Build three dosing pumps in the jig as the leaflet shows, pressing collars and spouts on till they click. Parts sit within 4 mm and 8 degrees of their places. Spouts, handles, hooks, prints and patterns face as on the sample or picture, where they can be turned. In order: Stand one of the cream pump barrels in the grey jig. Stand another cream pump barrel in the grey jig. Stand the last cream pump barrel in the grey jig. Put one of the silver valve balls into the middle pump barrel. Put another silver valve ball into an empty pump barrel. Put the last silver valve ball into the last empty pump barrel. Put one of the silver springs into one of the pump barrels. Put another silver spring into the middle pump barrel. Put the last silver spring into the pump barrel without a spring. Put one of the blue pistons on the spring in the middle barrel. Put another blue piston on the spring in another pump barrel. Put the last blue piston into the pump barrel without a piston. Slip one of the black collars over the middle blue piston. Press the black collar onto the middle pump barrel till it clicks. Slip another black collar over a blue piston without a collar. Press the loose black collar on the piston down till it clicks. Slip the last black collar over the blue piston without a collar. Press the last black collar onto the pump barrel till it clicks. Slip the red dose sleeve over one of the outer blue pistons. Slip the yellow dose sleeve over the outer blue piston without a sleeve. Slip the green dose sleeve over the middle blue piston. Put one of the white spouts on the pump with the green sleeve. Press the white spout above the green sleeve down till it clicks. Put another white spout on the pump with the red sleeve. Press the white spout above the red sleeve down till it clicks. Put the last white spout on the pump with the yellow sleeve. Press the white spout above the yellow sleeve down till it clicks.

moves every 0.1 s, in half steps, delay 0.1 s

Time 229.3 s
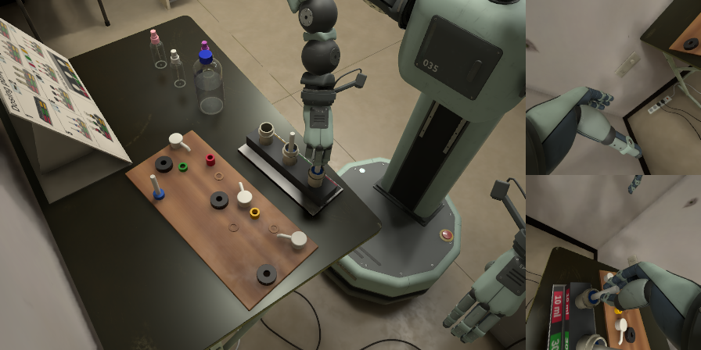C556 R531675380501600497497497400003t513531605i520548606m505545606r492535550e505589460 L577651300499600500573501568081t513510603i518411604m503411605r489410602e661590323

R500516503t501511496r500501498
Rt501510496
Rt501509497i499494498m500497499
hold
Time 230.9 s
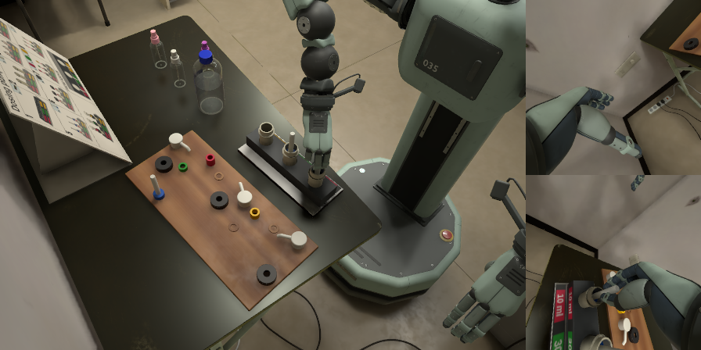C556 R531677380501600497497497400002t514531605i520548606m506545606r492536547e505590459 L577651300499600500573501568081t513510603i518411604m503411605r489410602e661590323

Rt500505499i499497499m500498500
Rt500499500i499500500m500501500
Ri500501500
Ri500501500
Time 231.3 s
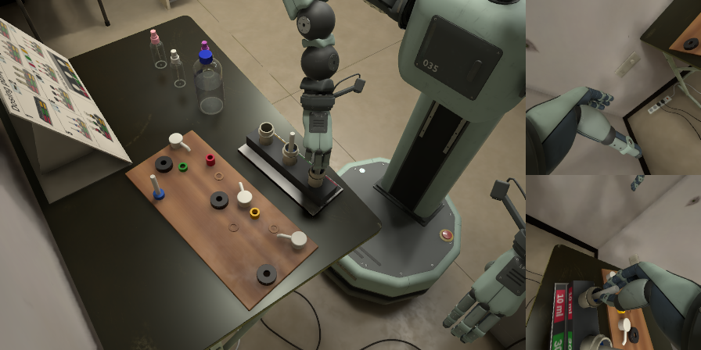C556 R531677380501600497497497400005t514530605i520549606m506545606r492536547e505590459 L577651300499600500573501568081t513510603i518411604m503411605r489410602e661590323

Rt500499500i500501500m500501500
Ri500501500m500502500
Rt500495500i500505500m500507500r500500501
Rt499492499i500509499m500513499r500499504
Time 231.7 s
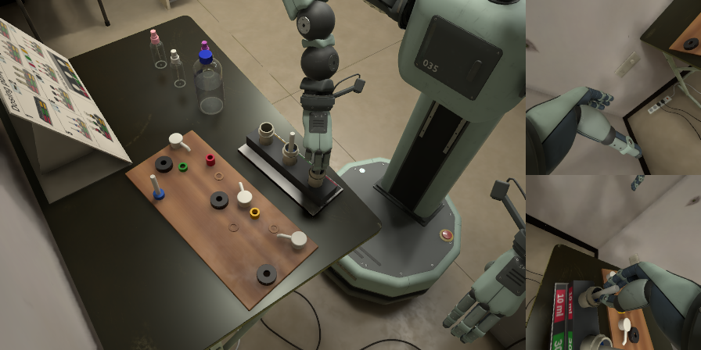C556 R531677380501600497497498400007t514529605i520551606m506547605r492536547e505590459 L577651300499600500573501568081t513510603i518411604m503411605r489410602e661590323

Ri500507500m500510500
Rt499496500i500502500m500505500r500499504
Rr500499504
Rr500499504
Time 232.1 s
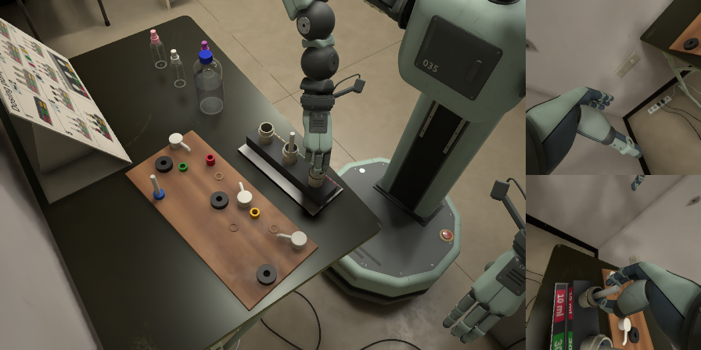C556 R531677380501600497497498400023t513521605i520557606m506557605r492535552e504590459 L577651300499600500573501568081t513510603i518411604m503411605r489410602e661590323

R502488501r500499503
R502472501
R493460502
R480458502
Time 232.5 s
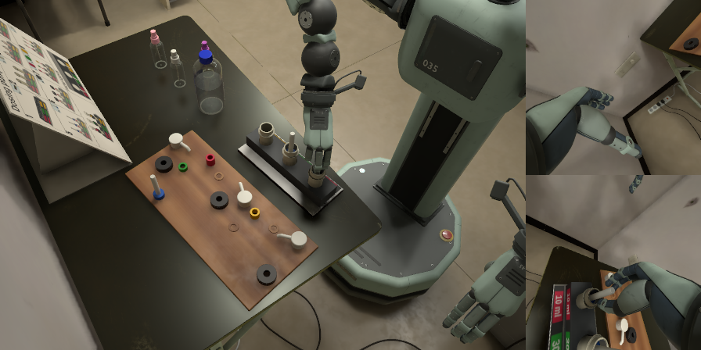C556 R531672380501600497497497400023t513521605i520557606m506557605r492534555e506588462 L577651300499600500573501568081t513510603i518411604m503411605r489410602e661590323

R450470499e495508532
R418490494e484526530
R397504493503500500500e481532524
R390508495
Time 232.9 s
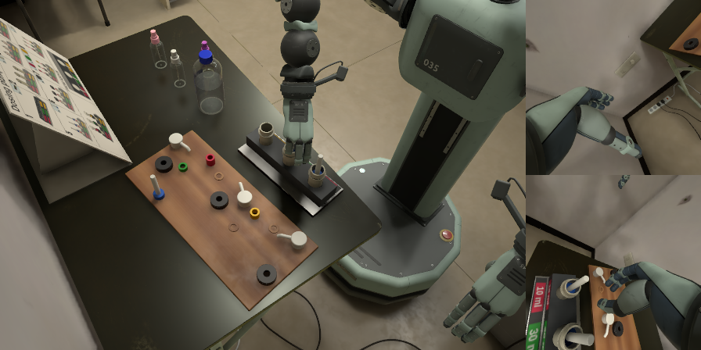C556 R515669379501600498497498400023t513521605i520557606m506557605r492534555e504591468 L577651300499600500573501568081t513510603i518411604m503411605r489410602e661590323

R392508495
R392508495
R391506493
R392508495502500501500
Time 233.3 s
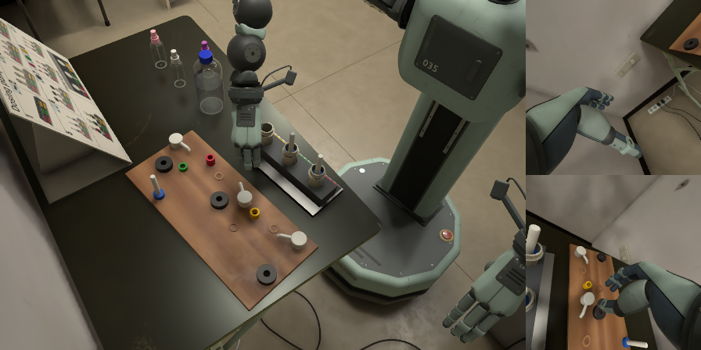C556 R491671378501600499497499400023t513522605i520557606m506557605r492534555e502596468 L577651300499600500573501568081t513510603i518411604m503411605r489410602e661590323

R391508493
R391508493502502501500
R391506493
R391506493
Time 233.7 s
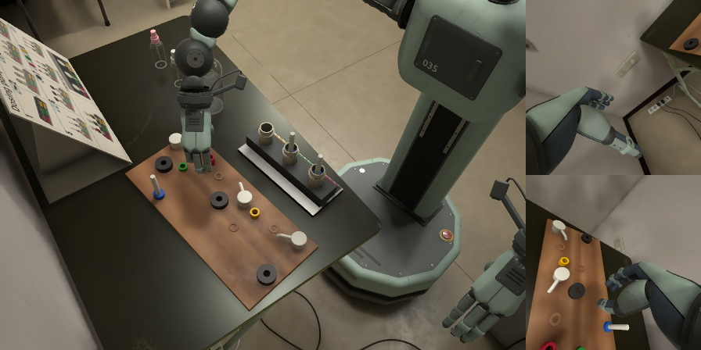C556 R468673377501600500497500400023t513522605i520557606m506557605r492534555e500600460 L577651300499600500573501568081t513510603i518411604m503411605r489410602e661590323

R394506493500500503500
R400508495
R424514496502502501500
R457522499
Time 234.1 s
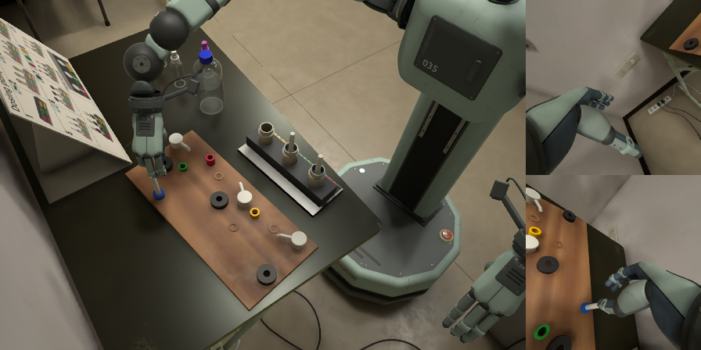C556 R448676376500600501497501400023t513522605i520557606m506557605r492534555e498608446 L577651300499600500573501568081t513510603i518411604m503411605r489410602e661590323

R483518502
R495508503
R502500501499500502500
hold
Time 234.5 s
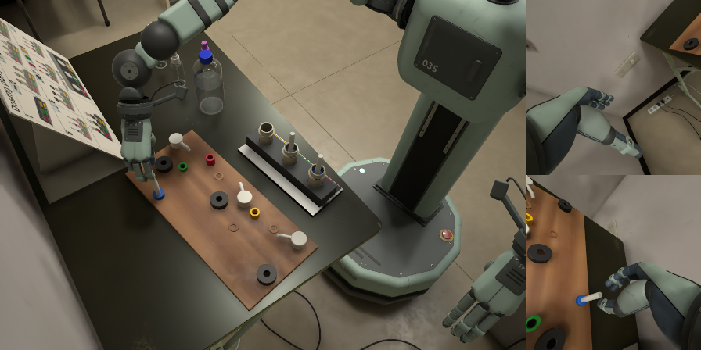C556 R445678376500600501497501400023t513522605i520557606m506557605r492534555e498611444 L577651300499600500573501568081t513510603i518411604m503411605r489410602e661590323

hold
R500506500
R501520498500500503500
R502534497
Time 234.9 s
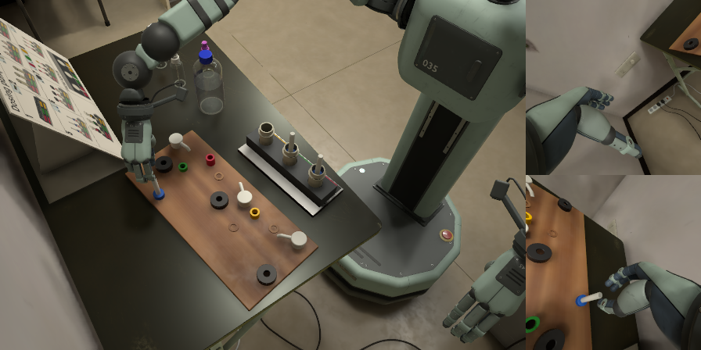C556 R445680375499600501497501400023t513522605i520557606m506557605r492534555e498612444 L577651300499600500573501568081t513510603i518411604m503411605r489410602e661590323

R503544500
R502542501
R500532503
R503516502
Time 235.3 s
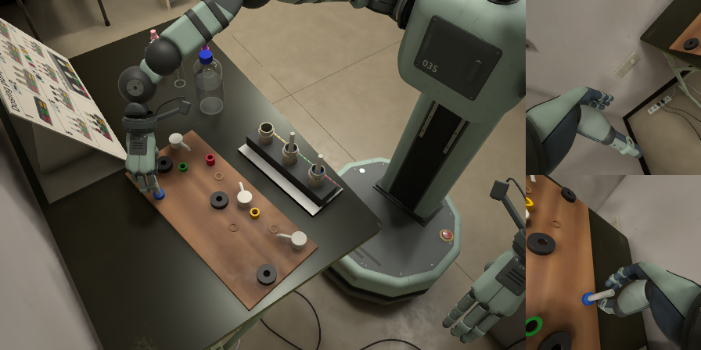C556 R445689375499600501497501400023t513522605i520557606m506557605r492534555e497617443 L577651300499600500573501568081t513510603i518411604m503411605r489410602e661590323

R503506502
hold
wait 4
R503496502
hold
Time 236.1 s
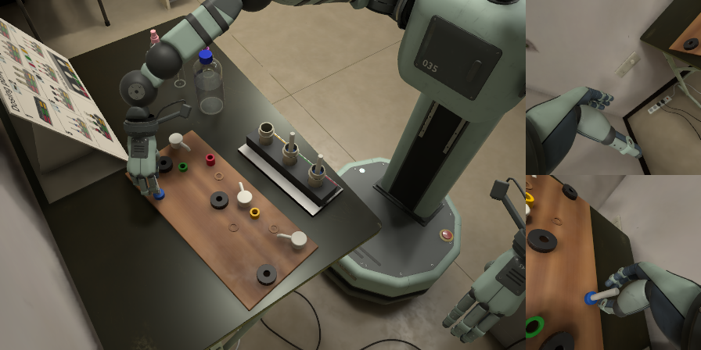C556 R445690375499600501497501400023t513522605i520557606m506557605r492534555e497618443 L577651300499600500573501568081t513510603i518411604m503411605r489410602e661590323

R503498502
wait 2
Rt500503500i500497500m500498500
Rt500506500i500494500m500495500
Rt500506500i500494500
Rt500506500i500494500m500495500
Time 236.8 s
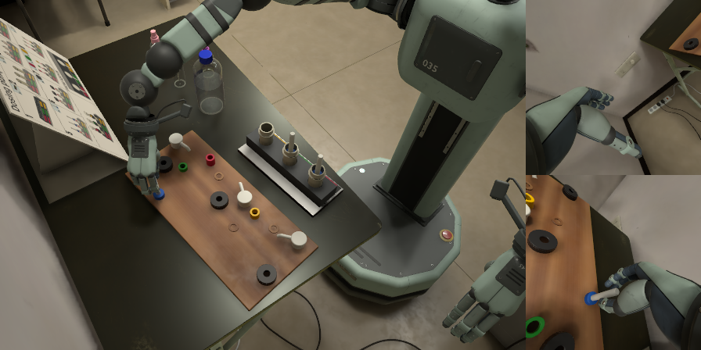C556 R445690375499600501497501400016t513525605i520553606m506554605r492534555e497618443 L577651300499600500573501568081t513510603i518411604m503411605r489410602e661590323

Rt500506500i500494500m500495500
Rt500506500i500494500m500495500
Rt500506500i500493500m500495500
Rt500503499i499497499m499499499
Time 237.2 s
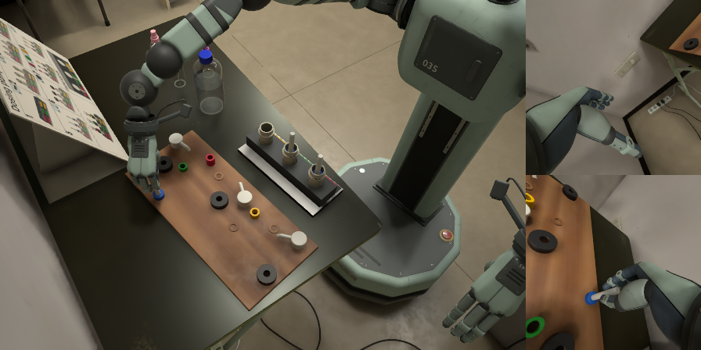C556 R445690375499600501497501400005t513530605i521547606m506549606r492534555e497618443 L577651300499600500573501568081t513510603i518411604m503411605r489410602e661590323

Rt501506497i499497498m499498498r500500499
Rt501507497r500500498
R503496502t501506498i499498499m500498499
R508482506r500500498
